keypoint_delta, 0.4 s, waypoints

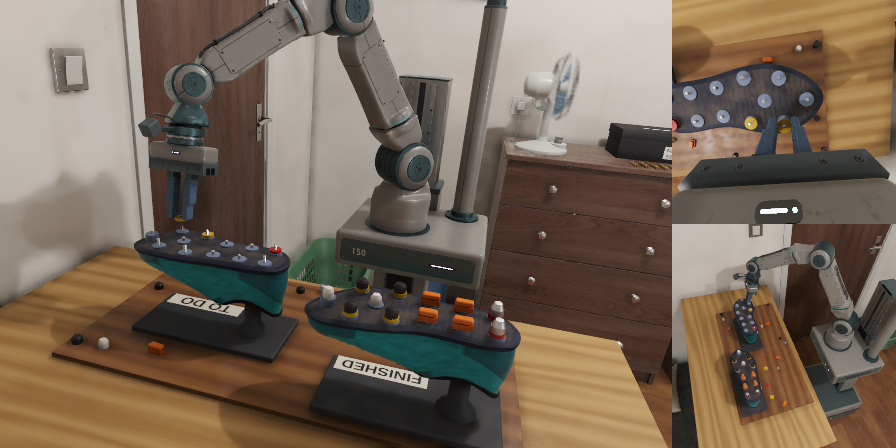R -263 306 817, -6 98 -20, -95 1 31, 19. Base. Camera 1334, 2 36 93, 100 -6 0

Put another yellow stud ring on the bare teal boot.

R500518500482500506518499495 B500500500
